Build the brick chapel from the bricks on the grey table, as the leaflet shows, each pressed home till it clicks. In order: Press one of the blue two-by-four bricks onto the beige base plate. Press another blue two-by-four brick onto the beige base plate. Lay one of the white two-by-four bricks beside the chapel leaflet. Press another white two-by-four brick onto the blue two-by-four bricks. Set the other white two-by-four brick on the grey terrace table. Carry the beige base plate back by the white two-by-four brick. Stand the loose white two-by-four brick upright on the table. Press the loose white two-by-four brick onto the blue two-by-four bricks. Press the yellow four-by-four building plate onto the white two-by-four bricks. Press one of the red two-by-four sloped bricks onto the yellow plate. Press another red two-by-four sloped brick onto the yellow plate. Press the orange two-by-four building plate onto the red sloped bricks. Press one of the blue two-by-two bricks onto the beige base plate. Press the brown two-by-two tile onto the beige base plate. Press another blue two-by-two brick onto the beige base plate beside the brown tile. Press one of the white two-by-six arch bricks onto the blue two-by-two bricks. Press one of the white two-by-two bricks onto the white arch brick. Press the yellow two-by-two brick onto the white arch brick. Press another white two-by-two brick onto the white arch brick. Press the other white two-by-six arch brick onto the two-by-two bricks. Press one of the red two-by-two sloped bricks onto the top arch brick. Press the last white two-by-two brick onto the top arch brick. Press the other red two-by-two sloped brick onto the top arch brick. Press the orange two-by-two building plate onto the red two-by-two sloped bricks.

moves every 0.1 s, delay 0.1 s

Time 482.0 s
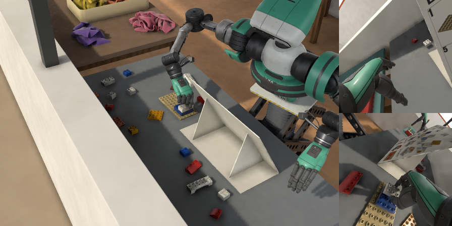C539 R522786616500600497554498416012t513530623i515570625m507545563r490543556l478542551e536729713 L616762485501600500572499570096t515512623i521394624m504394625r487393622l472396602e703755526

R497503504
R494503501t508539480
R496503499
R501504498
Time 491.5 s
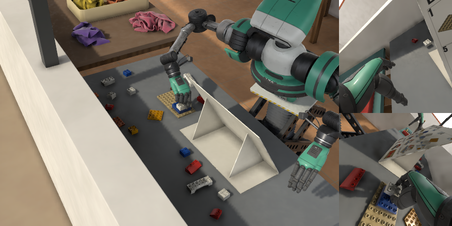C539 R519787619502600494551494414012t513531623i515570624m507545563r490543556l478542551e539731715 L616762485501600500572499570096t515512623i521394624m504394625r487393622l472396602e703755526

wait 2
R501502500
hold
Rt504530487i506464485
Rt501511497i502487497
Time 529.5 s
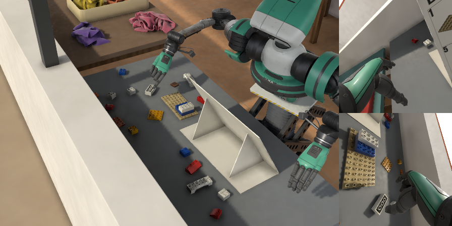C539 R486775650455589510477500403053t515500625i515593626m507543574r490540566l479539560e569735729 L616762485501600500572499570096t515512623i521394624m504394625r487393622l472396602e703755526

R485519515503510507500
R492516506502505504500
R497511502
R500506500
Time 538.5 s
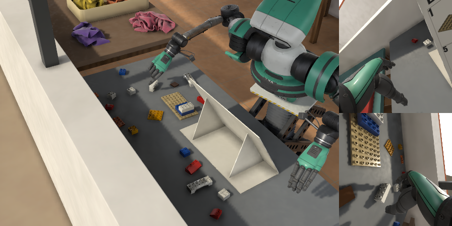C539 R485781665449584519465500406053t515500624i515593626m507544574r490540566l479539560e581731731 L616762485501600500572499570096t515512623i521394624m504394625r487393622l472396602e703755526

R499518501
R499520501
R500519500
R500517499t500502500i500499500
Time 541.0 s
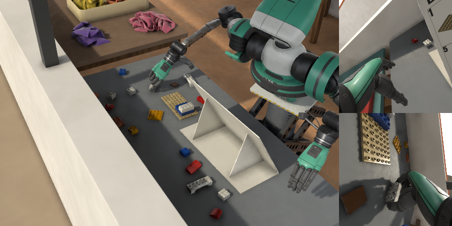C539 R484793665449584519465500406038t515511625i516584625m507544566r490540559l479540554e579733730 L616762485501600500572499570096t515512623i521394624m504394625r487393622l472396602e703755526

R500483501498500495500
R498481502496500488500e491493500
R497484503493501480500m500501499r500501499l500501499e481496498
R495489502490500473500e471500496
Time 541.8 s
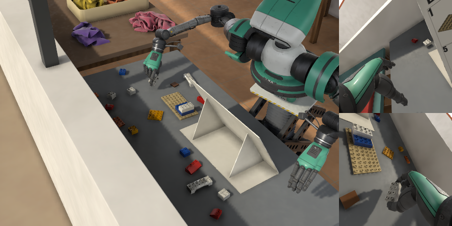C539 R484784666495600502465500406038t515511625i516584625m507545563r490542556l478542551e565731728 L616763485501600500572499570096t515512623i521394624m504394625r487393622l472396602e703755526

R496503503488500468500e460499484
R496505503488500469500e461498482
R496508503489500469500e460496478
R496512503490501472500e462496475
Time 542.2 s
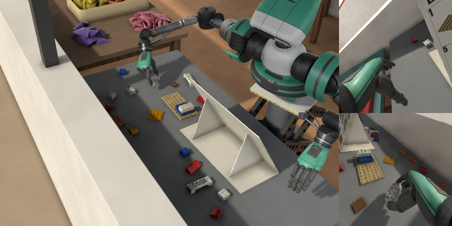C539 R484785666539591485465499406038t516512625i514585626m507545563r490543556l478542551e549731722 L616762485501600500572499570096t515512623i521394624m504394625r487393622l472396602e703755526

R496516502492501477500
R497518502495501486500
R499518502498500494500t500517498
R501513501
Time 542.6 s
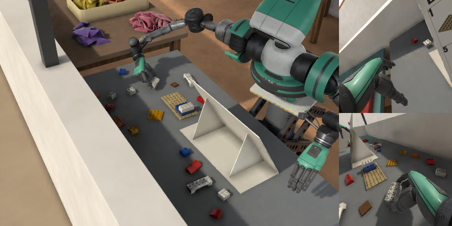C539 R484790666566571475465500406038t516512625i514585626m507545563r490543556l478542551e535729712 L616762485501600500572499570096t515512623i521394624m504394625r487393622l472396602e703755526

R501508500500500500500
hold
hold
hold
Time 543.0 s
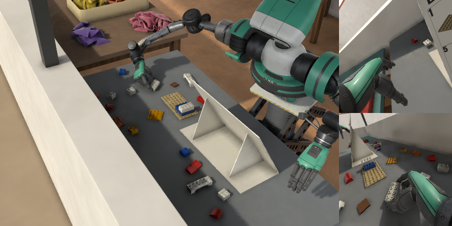C539 R484793666567570475465500406038t515512625i514585626m507545563r490543556l478542551e533729710 L616762485501600500572499570096t515512623i521394624m504394625r487393622l472396602e703755526

Rt500509500i501491500
Rt501500500i500499500
Rt500499500i500501500
Rt500499500i500502500
Rt500498500i500502500
Rt500498500i500503500
Rt500492500i500507500m500499504r500498504l500499503
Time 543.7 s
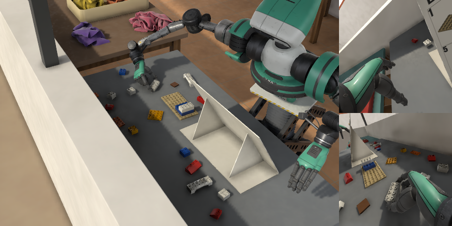C539 R484793666567570475465500406042t515509625i514587626m507545563r490543556l478542551e533729711 L616762485501600500572499570096t515512623i521394624m504394625r487393622l472396602e703755526

Ri500505500m500498507r500499503
Rt500494500i501503500m500498508r500498507l501498506
Rm500500506r500500504l501500503
Rm500501504r500500504l500500503
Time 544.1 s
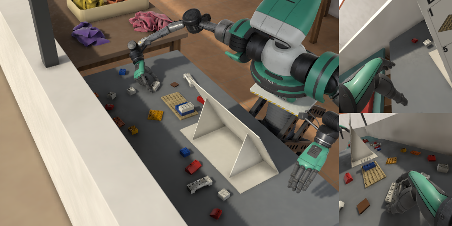C539 R484793666567570475465500406051t515502625i514593626m507543569r490542560l478540554e533729711 L616762485501600500572499570096t515512623i521394624m504394625r487393622l472396602e703755526

Rm500501503r500500502l500500502
R500499500r500500502
R500495500r500500502
R501490500501500503500r500500502l501500501
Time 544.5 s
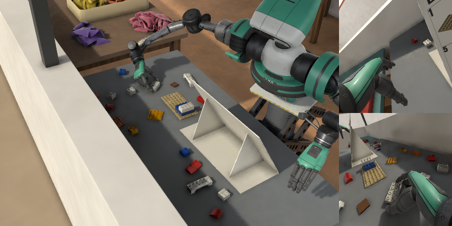C539 R484793666567570475465500406052t515501625i515593626m507544574r490541564l478540558e533729711 L616762485501600500572499570096t515512623i521394624m504394625r487393622l472396602e703755526

R502485499503500509500r500499501
R502482499506500515500r500499501
R503482499508500521500l500499501
R504483499509500524500
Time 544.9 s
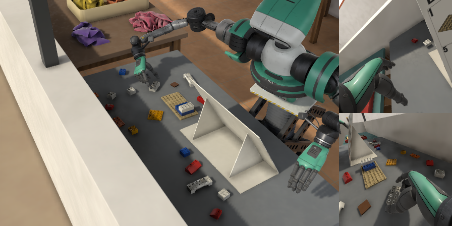C539 R484788666558578478465500406052t515501625i515593626m507544574r490541566l479540559e540729716 L616762485501600500572499570096t515512623i521394624m504394625r487393622l472396602e703755526

R504484498509500525500
R503487498508500521500
R502491499505500515500
R501496500503500508500
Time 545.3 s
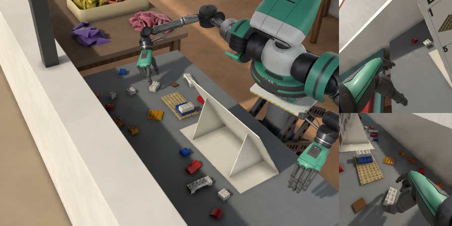C539 R484782666529595489465500406052t516501625i515593626m507544574r490540566l478539560e553729724 L616762485501600500572499570096t515512623i521394624m504394625r487393622l472396602e703755526

hold
hold
hold
hold
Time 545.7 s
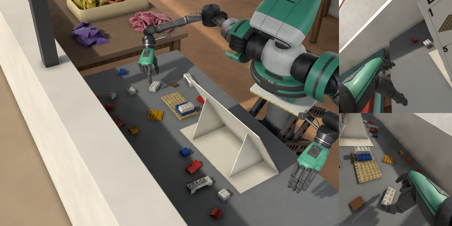C539 R484780666522597492465500406052t516501625i515593626m507544574r490540566l478539560e556729725 L616762485501600500572499570096t515512623i521394624m504394625r487393622l472396602e703755526

R501494500500500502500
R501490499501500504500
R502495499504500510500e513501505
R503506498506500514500e517502506
R503513499505501514500e518501506
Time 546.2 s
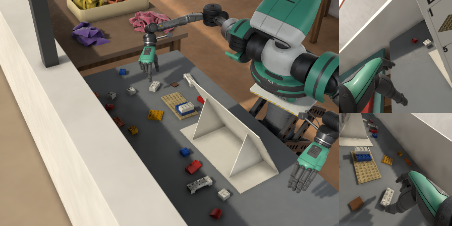C539 R484778666515599494465500406052t516501625i515593626m507544574r490540566l478539560e558729726 L616762485501600500572499570096t515512623i521394624m504394625r487393622l472396602e703755526

R503515499504501511500i500499500e514501504
R502512499502500506500t500501500i500498500
R501509500t500507501i500492501m500500498r500500498l501501498
R500505500500500501500t500499500i499500500m499500500r501500500l501500500
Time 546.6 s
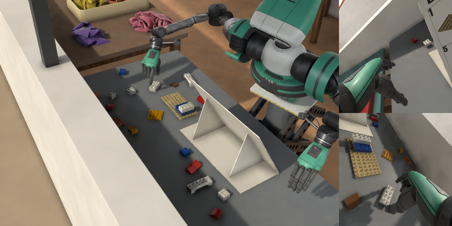C539 R484783666500600500464500407052t516501625i515592626m507544574r490540566l478539560e564729728 L616763485501600501572499570096t515512623i521394624m504394625r487393622l472396602e703755526

Rt500505500i500494500m500500499r500500499l501500499
Rt499497499i500503499m500500501r500500501l500500501
Rt500501500i501499500
R500502500t499497499i500504499m500500501
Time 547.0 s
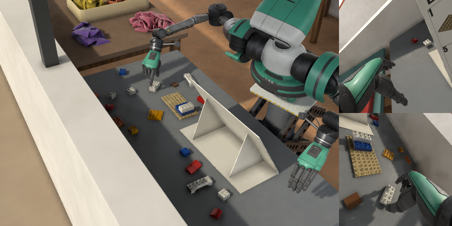C539 R484784666499600500464500407047t515504625i515588626m506544573r490540565l479539559e564729728 L616762485501600500572499570096t515512623i521394624m504394625r487393622l472396602e703755526

R500509500500500499500i500502500
R500516500
R500519500t500499500i500501500
R500517500t500503500i500497500
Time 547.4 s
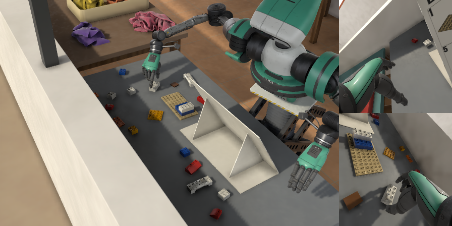C539 R484788666500600500464500407050t515502624i515591626m506544574r490540566l479539559e564729728 L616762485501600500572499570096t515512623i521394624m504394625r487393622l472396602e703755526

R500512500t500506500i500496500
R500507500i500495500
Rt500505500i500495500
R500502500t500505500i500495500
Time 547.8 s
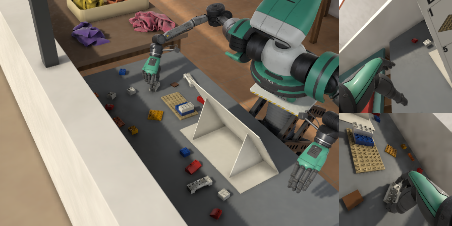C539 R484792666500600500464500407043t515507624i515587625m506544574r490540566l479539559e563729728 L616762485501600500572499570096t515512623i521394624m504394625r487393622l472396602e703755526

Rt500505500i500495500e501505500
Rt501508500i501492500
Rt502526496i502474496m500500498r500500498l500500498
Rt504543489i505458488m500500497r500500497l501500497
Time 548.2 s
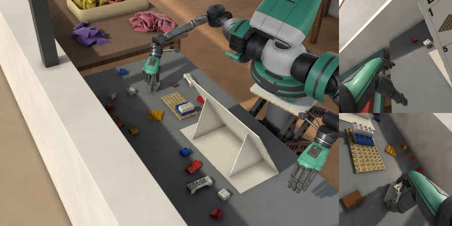C539 R484792666500600500464500407039t515509624i515584625m506544574r490540566l479539559e563730728 L616762485501600500572499570096t515512623i521394624m504394625r487393622l472396602e703755526

Rt504548486i505453485m500500497
Rt505549484i505452483m500500497r500500497l501501497
R501499500m500500497r500500497
R501492500i504451483m500500497l500500498
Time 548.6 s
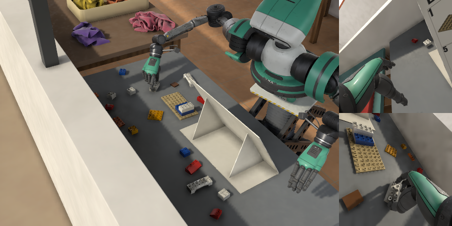C539 R484792666500600500464500407036t513512624i515584625m506544570r490540562l479540556e563730728 L616762485501600500572499570096t515512623i521394624m504394625r487393622l472396602e703755526

R501483498500497500500t506546485i507450483m500500497r500500497l500500498
R505476493500489500500
R509473488500480500500t504545485m500500497r500501497l500501498
R513478483500473500500
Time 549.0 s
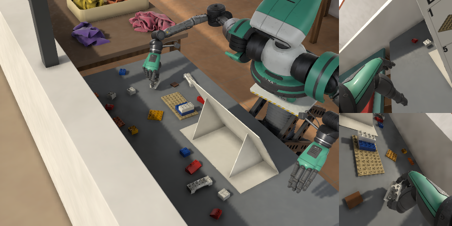C539 R486785664499600500473500404036t516514624i515585625m506544567r490540559l479540553e563729728 L616762485501600500572499570096t515512623i521394624m504394625r487393622l472396602e703755526

R515484480500467499500i506449483m500500497r500501498l500501498e478504492
R516490478499465499500
R516492478499464499500
R517494478500464500500t503545485m500501499r499501499l500501499
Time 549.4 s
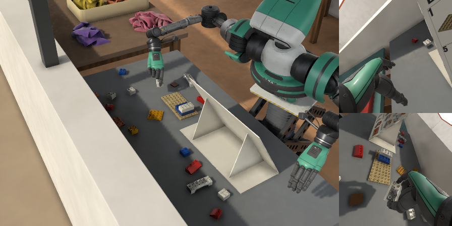C539 R492779656500600500519500402036t516514624i513585625m506544564r490541557l478541551e555730725 L616762485501600500572499570096t515512623i521394624m504394625r487393622l472396602e703755526

R517495478500464500500
R517496478500465499500
R517497478500465499500
R517497478500465499500
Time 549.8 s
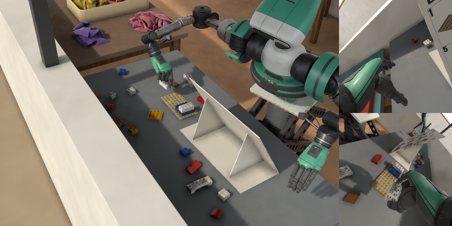C539 R499776647500600500564500423036t515514624i513585625m506545563r490542556l478542551e544728719 L616762485501600500572499570096t515512623i521394624m504394625r487393622l472396602e703755526

R517497479500465500500
R517497479500465500500
R517498478500464500500
R517499478500464499500t502545485r500501499
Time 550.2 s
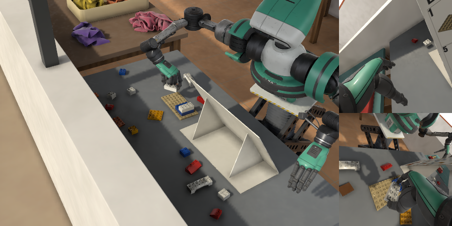C539 R506775638500600500593500464036t515514624i513585625m506545563r490542556l478542551e533726710 L616762485501600500572499570096t515512623i521394624m504394625r487393622l472396602e703755526

R516499478500465499500e475495471
R516500479500465500500e478493470
R516501479500466500500e480492470
R516504481500469500500
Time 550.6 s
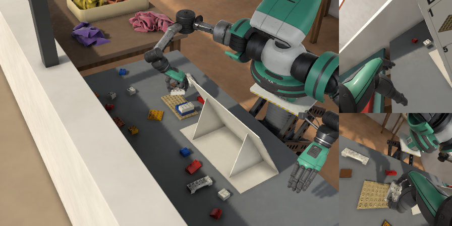C539 R513774629500600500599500514036t514514624i513585625m506545563r490543556l478542551e523724698 L616762485501600500572499570096t515512623i521394624m504394625r487393622l472396602e703755526

R513506484500474500500
R508510489500482500500
R505513494500489499500
R503511498
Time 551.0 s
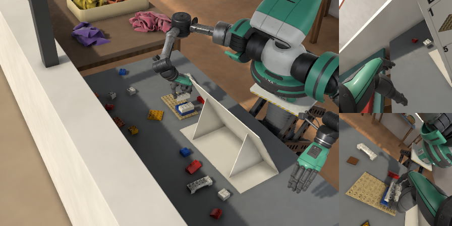C539 R517777623500600500589500546036t513514624i513585625m506545563r490543555l478542551e517723688 L616762485501600500572499570096t515512623i521394624m504394625r487393622l472396602e703755526

R501508499
hold
R500502500
hold
